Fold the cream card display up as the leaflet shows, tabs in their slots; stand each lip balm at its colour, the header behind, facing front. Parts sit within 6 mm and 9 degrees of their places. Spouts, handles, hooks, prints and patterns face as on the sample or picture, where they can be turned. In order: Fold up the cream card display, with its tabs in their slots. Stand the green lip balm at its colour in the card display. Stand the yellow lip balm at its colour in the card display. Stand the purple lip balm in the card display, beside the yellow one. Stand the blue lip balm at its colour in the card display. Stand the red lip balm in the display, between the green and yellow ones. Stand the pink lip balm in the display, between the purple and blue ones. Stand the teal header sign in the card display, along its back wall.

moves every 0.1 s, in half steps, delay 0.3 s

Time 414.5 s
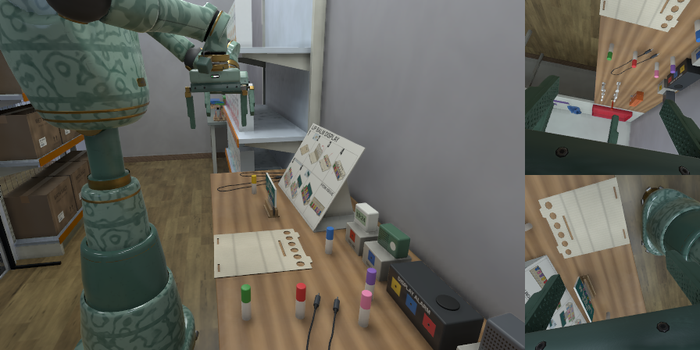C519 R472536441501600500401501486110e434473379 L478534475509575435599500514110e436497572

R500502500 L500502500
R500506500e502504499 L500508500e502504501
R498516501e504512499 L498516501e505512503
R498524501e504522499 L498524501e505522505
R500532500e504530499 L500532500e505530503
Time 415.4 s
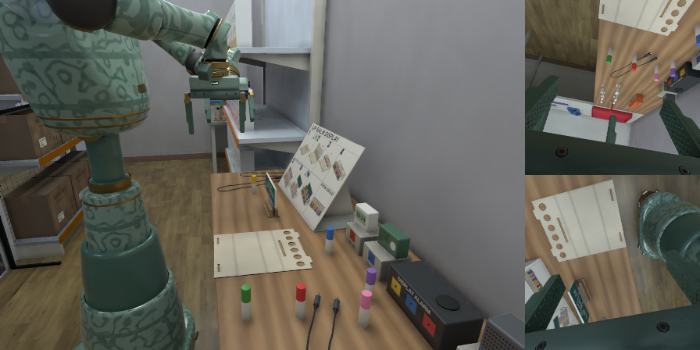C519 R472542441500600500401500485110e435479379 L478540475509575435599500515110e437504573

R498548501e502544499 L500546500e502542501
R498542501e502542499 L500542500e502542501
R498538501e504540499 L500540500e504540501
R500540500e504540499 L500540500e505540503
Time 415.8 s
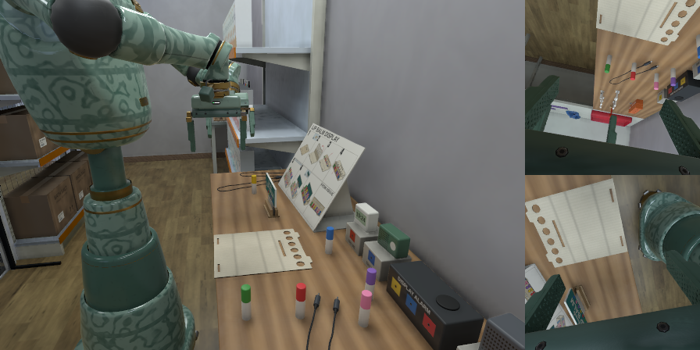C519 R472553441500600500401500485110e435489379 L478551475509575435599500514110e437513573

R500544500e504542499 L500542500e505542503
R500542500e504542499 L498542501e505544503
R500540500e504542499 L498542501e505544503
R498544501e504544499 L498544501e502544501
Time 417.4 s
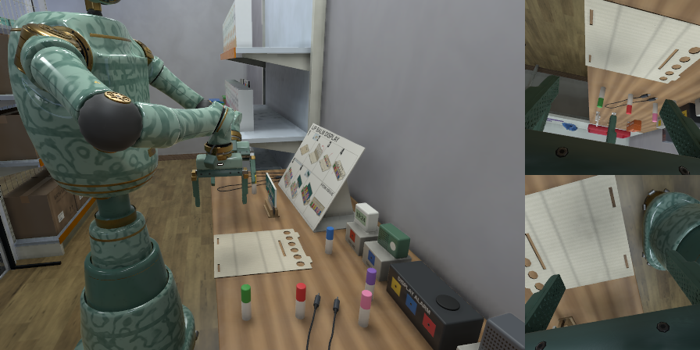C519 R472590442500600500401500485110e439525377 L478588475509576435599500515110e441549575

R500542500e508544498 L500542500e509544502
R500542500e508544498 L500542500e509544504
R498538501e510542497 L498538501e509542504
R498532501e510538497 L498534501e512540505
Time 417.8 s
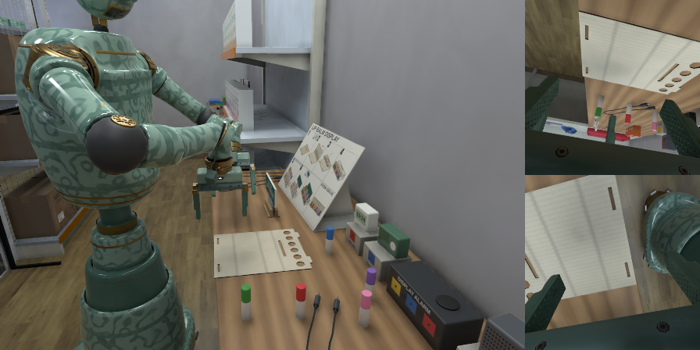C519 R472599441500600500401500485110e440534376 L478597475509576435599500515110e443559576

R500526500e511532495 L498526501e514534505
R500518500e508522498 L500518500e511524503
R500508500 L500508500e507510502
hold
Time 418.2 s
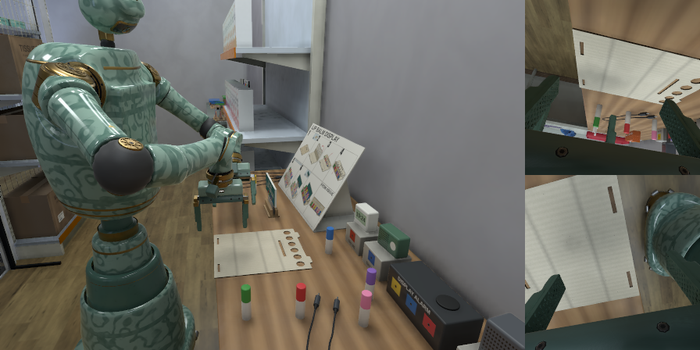C519 R472606441500600500401500485110e442542375 L478605475509575435599500515110e445567577

hold
hold
hold
R497510513 L498510486500500500460
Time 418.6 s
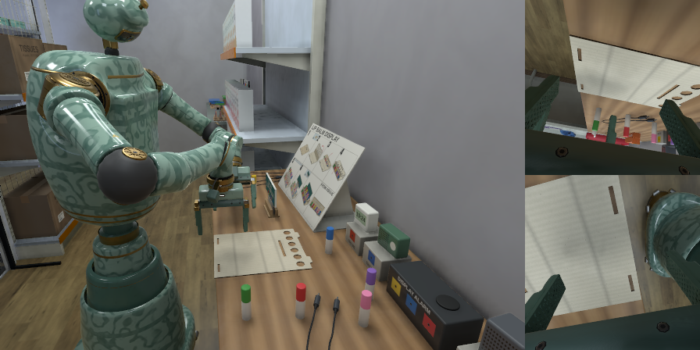C519 R472608441500600500401500485110e443543375 L478606475509575435599500515110e446568577

R497520528 L499520471500500500460
R498532540498502501500 L500532461500498500460
R500540546 L499540457
R499536535 L497536466
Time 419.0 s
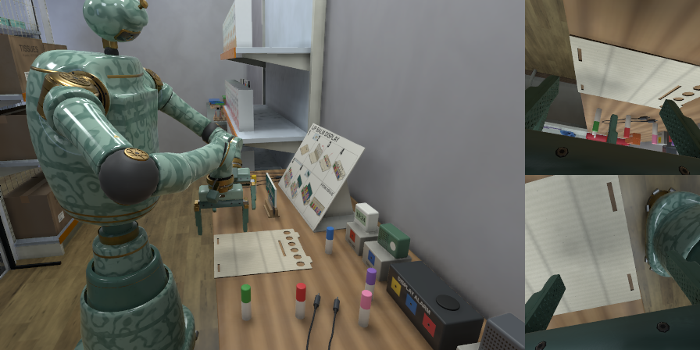C519 R471610444500600500401500485110e444545377 L478608472509576435599500514110e446570574

R499524519 L497524480499500498460
R500510506 L498512492500500500466
L500504500500500500500
hold
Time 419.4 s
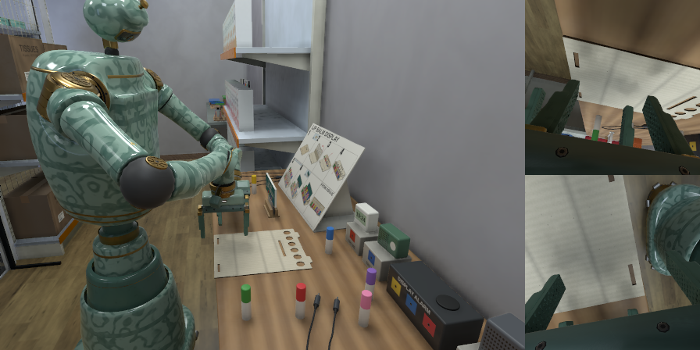C519 R472617451500600499401500486110e447550384 L478615465510575435599500515052e445574567

hold
R514502498
R534502497501500502500 L500500500
R563502496501498504500 L502500501
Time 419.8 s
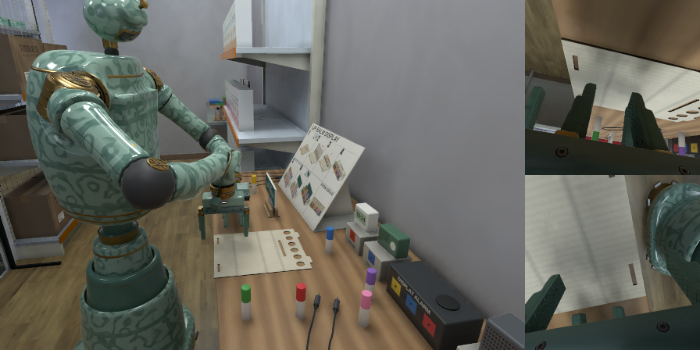C519 R472617452500600500401500486110e447551384 L478616464510575435599500515036e445574567

R588504496499498504500 L505502503
R600504496499500504500
R606504495499500504500 L503500503
R608504494 L503500503
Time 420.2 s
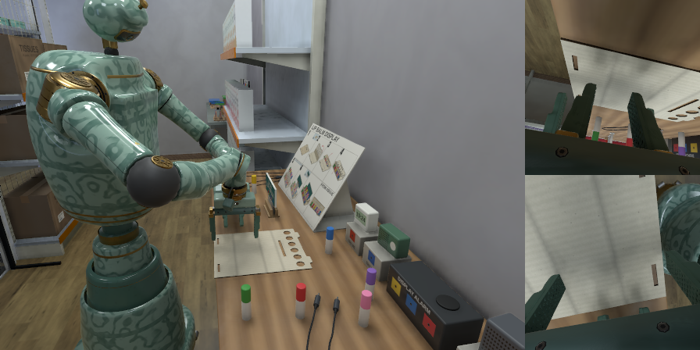C519 R484618451497600499401497485110e451550388 L478616465510575435599500515036e445574567

R604506493501498502500 L503502503
R587510494 L502502501
R565512495498500501500 L502502501
R537516499 L503500503
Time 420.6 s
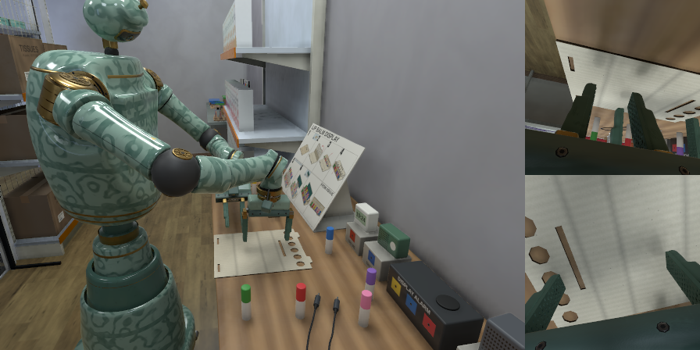C519 R506620449493600499401493484110e458550401 L479617465510575435599500515036e445573567

R516518500499500498500 L503500503
R499520498 L503500503
R491518496 L502500501
R481512497 L503502503
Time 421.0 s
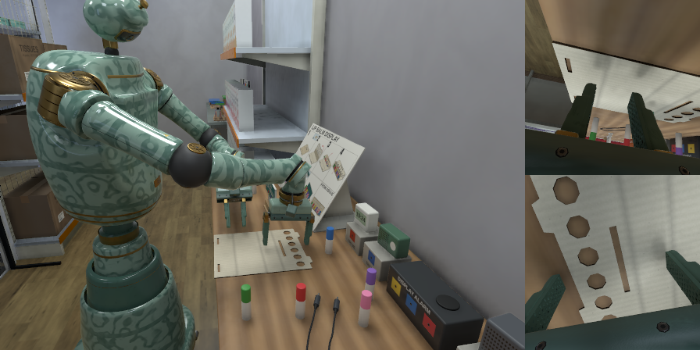C519 R515623449492600498402492484110e461551410 L480617466510575435599500515036e445573568

R470510495 L503502503
R463506493 L502502501
R466500497 L502500501
R478492510 L502500501
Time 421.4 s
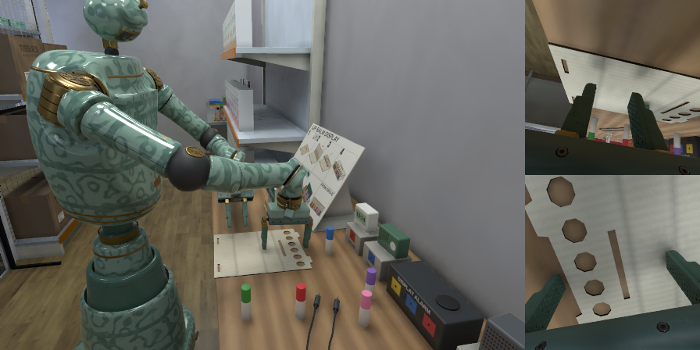C519 R513625448494600498401494484110e459552407 L481617467510575435599500515036e446573568

R493482527499498504500 L505500503
R504478553500496500500
R506482569499496498500 L503500503
R505488565499496498500
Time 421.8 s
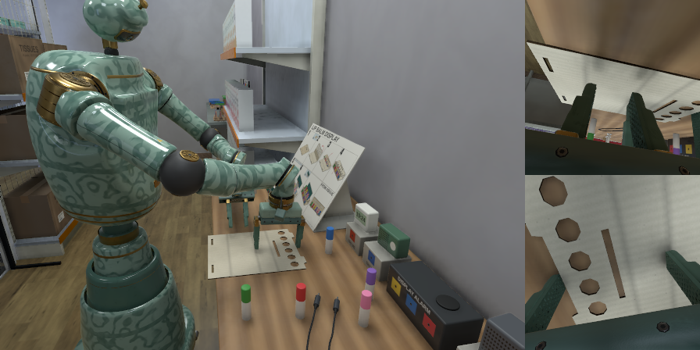C519 R509623451493600498402493484110e459552405 L481618467510575435599500515036e446573568

R504492547 L501500502
R500496523
R500498506502500499500
hold
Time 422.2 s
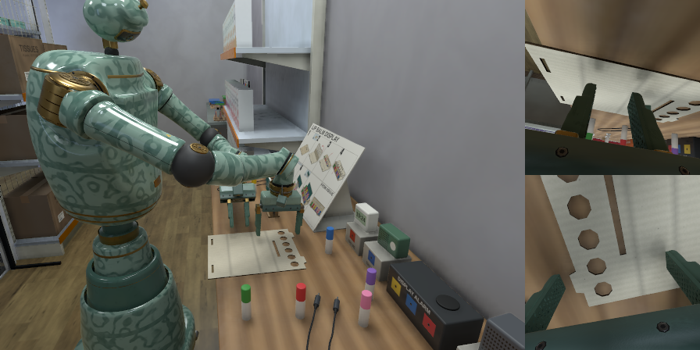C519 R510621463495600498402494481110e462551414 L482618467510575435599500515036e446573568

hold
R500502500 L500504500500498500500
R501506502500498500500 L500508500
R501512502 L499514498
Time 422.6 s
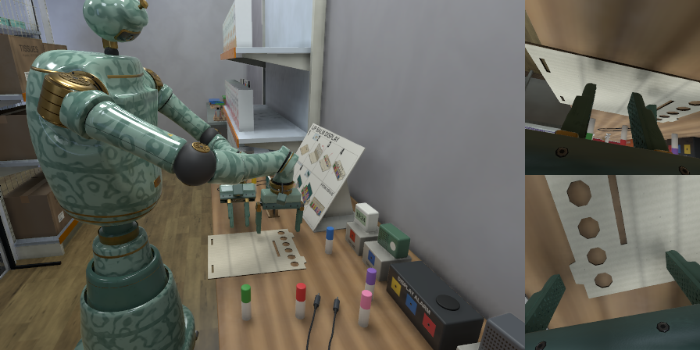C519 R510620464495600499402495481110e462551415 L482618467510575435599500515036e446573568

R500516500500498500500 L500518500500498500500
R499518498 L500518500
R498518499 L500516500
R498514501 L500518500
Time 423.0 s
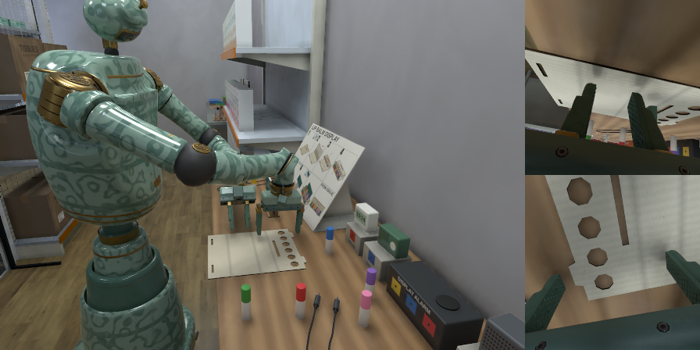C519 R510623464495600499402494480110e462552416 L482621467511575435599500516036e445574567

R498508501 L500518500
R498508501 L500518500
R498508501 L501524502
L501528502
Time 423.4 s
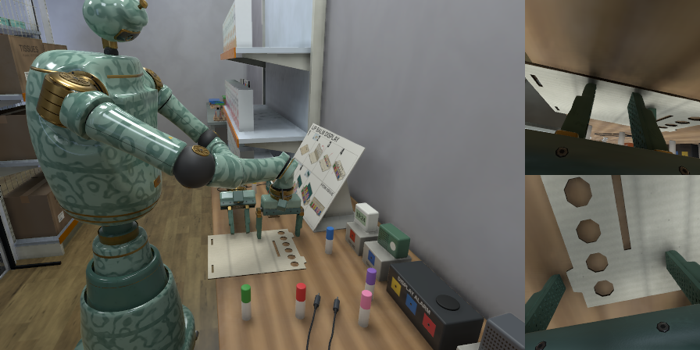C519 R510625464496600498402495480110e461553417 L482624467511575435599500517036e444575567

L501530502
hold
hold
R494506500 L501532502
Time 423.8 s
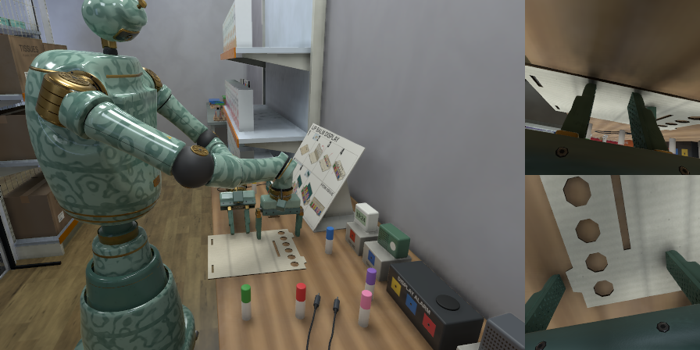C519 R510625464497600498402496480110e461554417 L482624467512574434599500517036e443575567

R491506498 L501534502
R487504497 L501536502
R484504496 L501538502
R489502497505500505500 L501540502
R493502496512500505500
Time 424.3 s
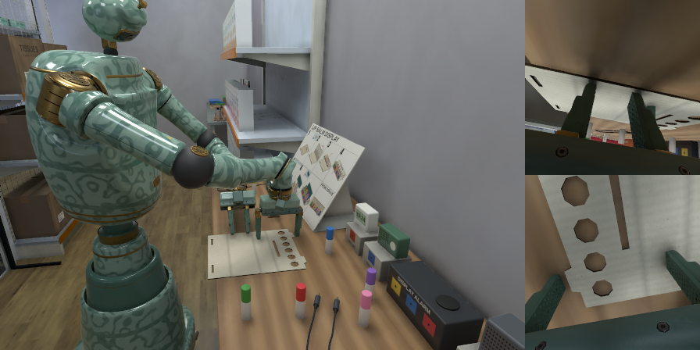C519 R509625464497600498402497480110e461554415 L482624467512573433599500517036e443576567

R493500498521500509500
R493500498528504511500
R494496502528510511500
R495494503524516512500
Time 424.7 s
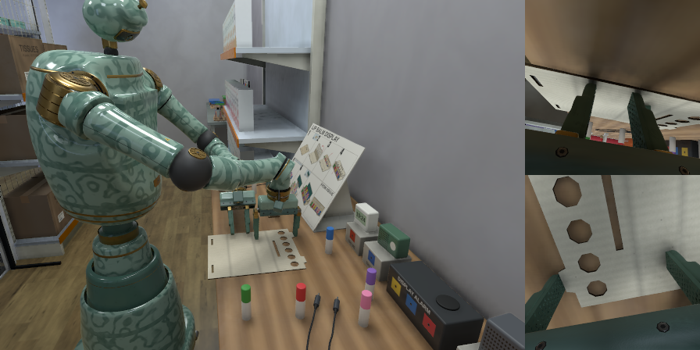C519 R508625464496600505402497480110e459555411 L482624467511573433599500516036e443576567

R497488505517518516500
R497482505511516520500
R496472501508510523500
R493462498509502525500
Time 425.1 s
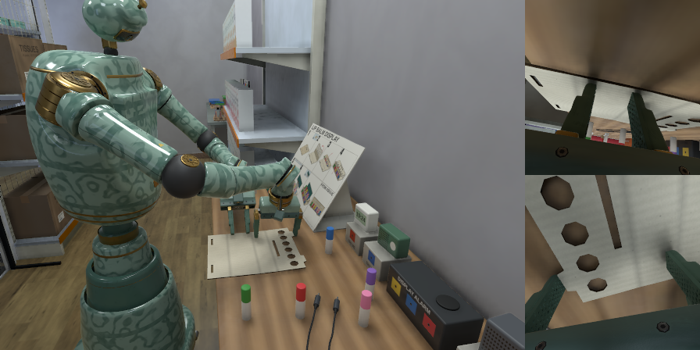C519 R508624465490597524401493487110e457556408 L482624467511573433599500516036e443576567

R488452495505496528500
R483448492501492527500
R470450487499490521500
R456456481500490515500
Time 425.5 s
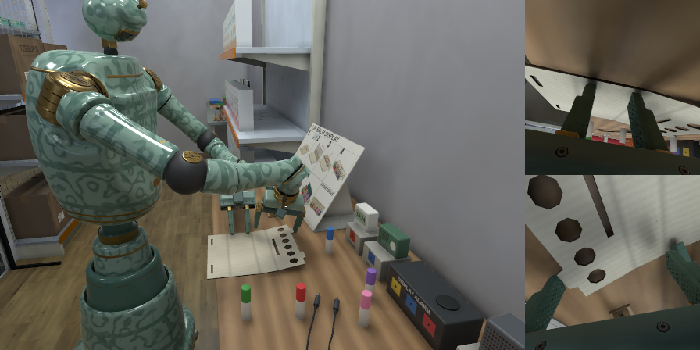C519 R507616465477592531403479491110e460552410 L482624467511573433599500516036e443575567

R445474471501492502500
R443490463500494494500e466498416
R445504455502498485500
R452514451503500481500
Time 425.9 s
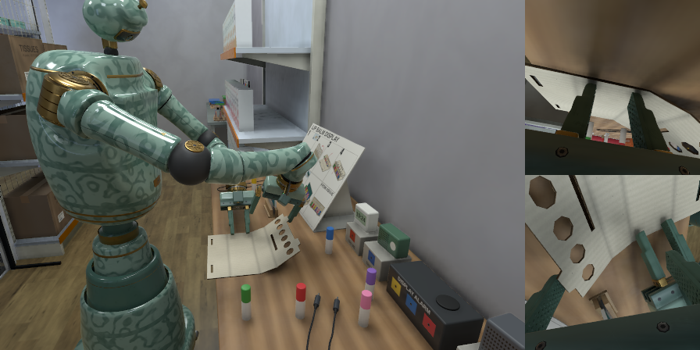C519 R501606463466590529406469485110e460549403 L482624467511573433599500516036e443575567

R459516455503500481500
R469512463502498483500
R483510475502498491500
R495506487501500498500
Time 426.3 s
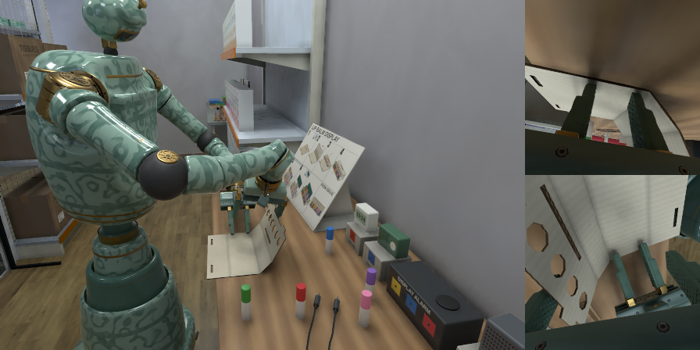C519 R490606454479593530403483484110e449550386 L482624467511573433599500516036e443575567

hold
hold
hold
R493504496501500496500
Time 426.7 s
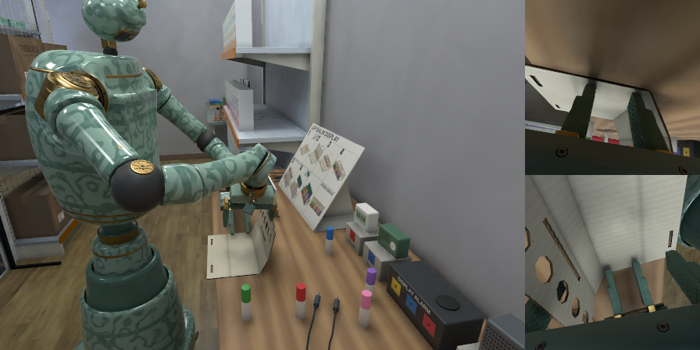C519 R487608450485594531402490483110e445551381 L482624467511573433599500516036e443575567

R482504494501502489500
R466506490504502482500
R456508489506502474500
R449510488506502467500
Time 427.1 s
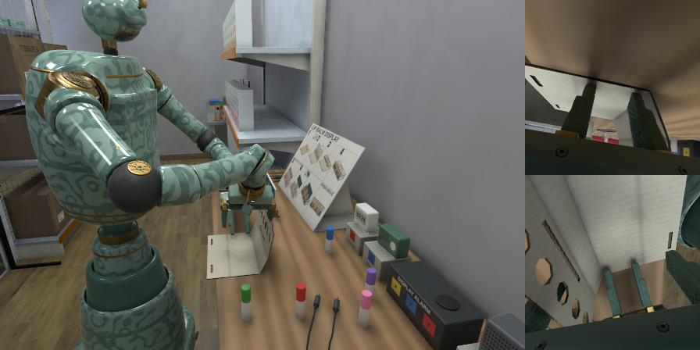C519 R485608449489594532402494483110e442551379 L482624467511573433599500516036e443575567

R452514490505500465500
R454524489505500465500
R452534492505500465500
R459542494506498467500
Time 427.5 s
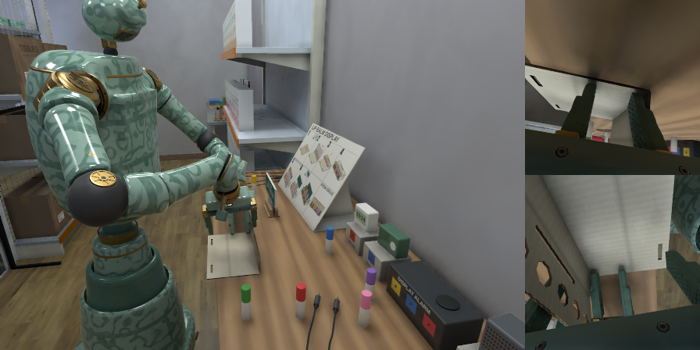C519 R476610447511593535403517485110e428552369 L482624467511573433599499515036e443575567

R472548495506498469500
R485546498504500470500
R496538499503500472500
R504526499503500481500
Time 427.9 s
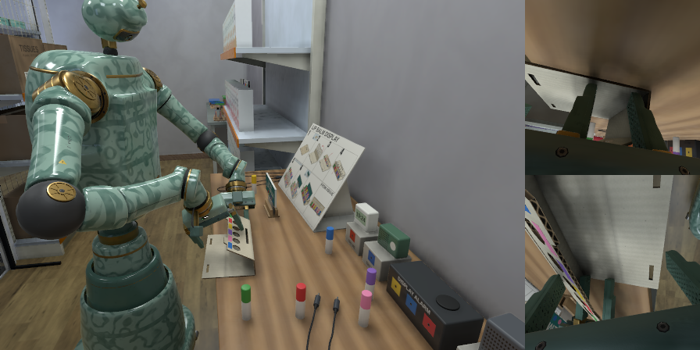C519 R469617446535585540411543486110e414554363 L482624466511573433599499515035e443575567

R510514499501500489500
R512504499499500498500
R513498501498500507484
R513496501498500515500
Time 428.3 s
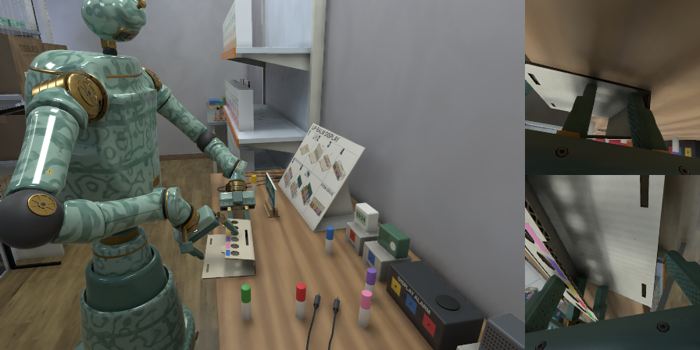C519 R468621446549576542420558487110e407557363 L482624466511573432599500515035e443575567

R510494499495500522475
R513490501494500526500
R515488502495500528490
R515488502496500526490
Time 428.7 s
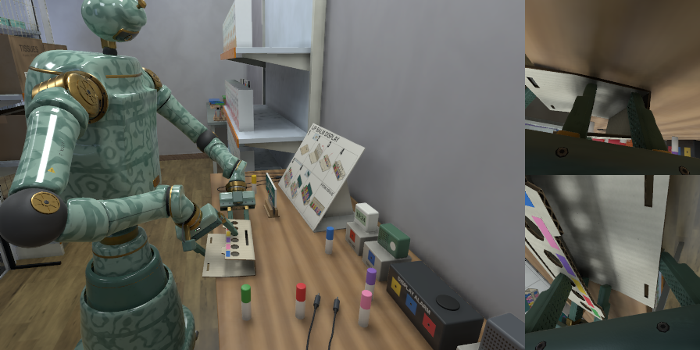C519 R469619446542581541415551486086e411556363 L482624466511573432599500516035e443576567

R516490504497500521490
R518492504498500517490
R519494503499500511490
R518498504500500506490
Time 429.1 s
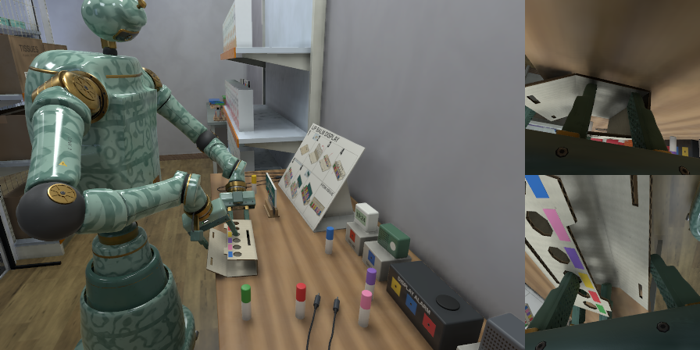C519 R470617446527588538407535485069e418554365 L482624466512573433599500517035e443576567

R519500503499500502479
R519500503
R515502500501500502490
R515502500
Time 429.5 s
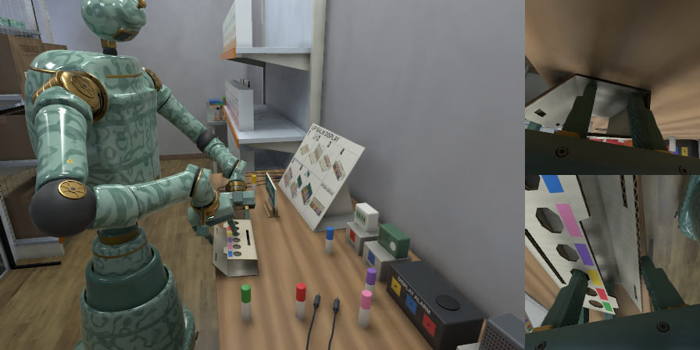C519 R472615447522590538406530484040e422554366 L482624466512573432599500517035e443576567

R512504499500502500490
R512506499500502500490
hold
R508508498498500501500
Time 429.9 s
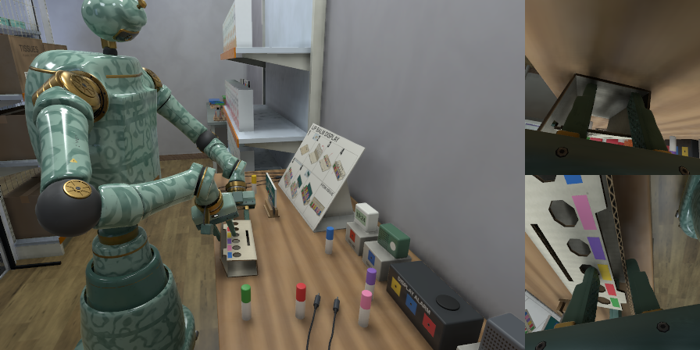C519 R474615448522590538406530485022e423554367 L482624466512573432599500517035e443576567

hold
R508508498
hold
R504502499500500500503 L504502499500500500500
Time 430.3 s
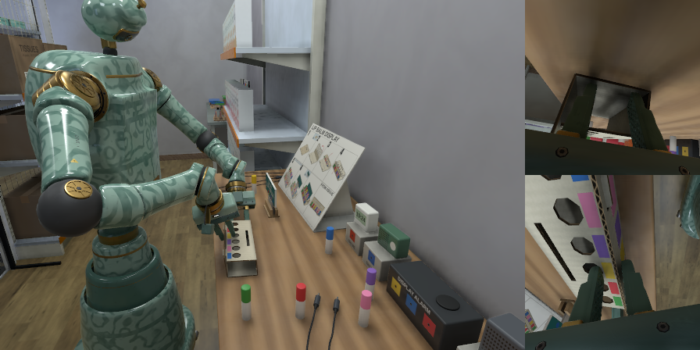C519 R474615448522590538406530484021e423554367 L482624466512573432599499517035e443576567

hold
hold
hold
hold
R501502502501502502490 L498506501
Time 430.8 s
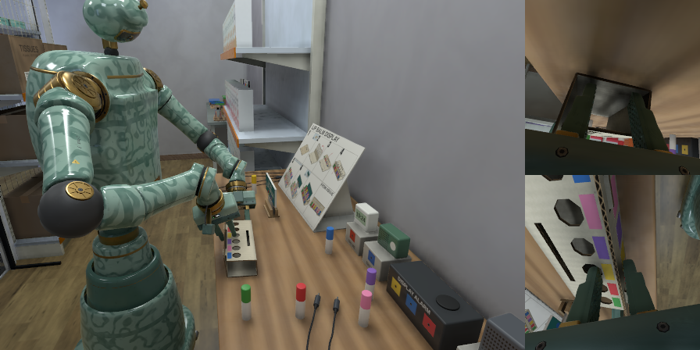C519 R475615447522590538406530484024e423554367 L483624466512572432599500517036e443576567

R501502502499504504500 L498508501
R501504502499506504500 L498512501
R501504504499508504494 L498514501
R502504506501508510500
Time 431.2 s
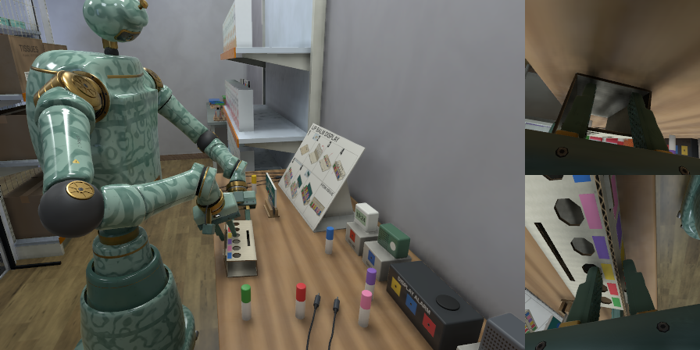C519 R474615448522590538405529485019e423554367 L483624466512572432599499517036e443576567

R502504506500506516500
R503504505500502523500 L498514501
R503504503497502530500
R503502503498500533500
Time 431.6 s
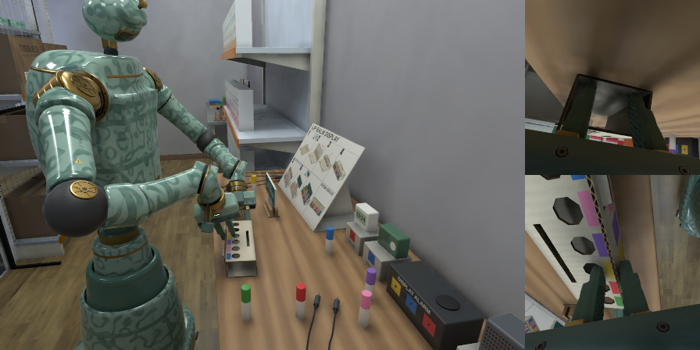C519 R475615448518592536403523490017e425554368 L483624466512572432599499517036e443576567

R505502505498500532500
R505502505498500523500
R503502505500502516500
R503502505501502510500
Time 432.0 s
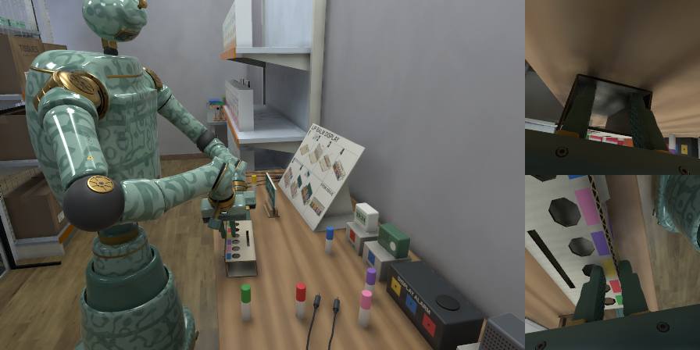C519 R475614448499594534401503490017e432554372 L483624466513572432599499517036e443576567

hold
hold
hold
R502500499500500500500
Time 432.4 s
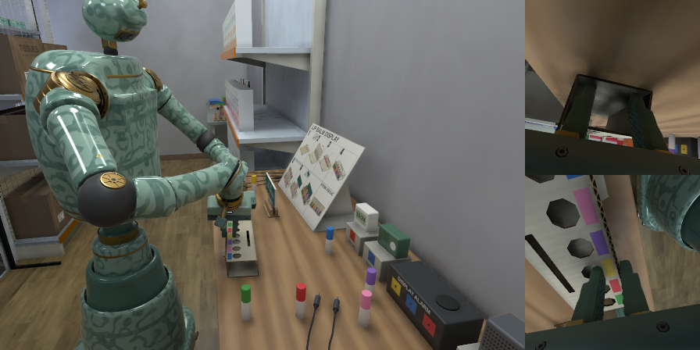C519 R475614448491594533401494490018e434553373 L483624466513572432598499517036e443576567

hold
hold
R502500501
R500500500500500500500
hold
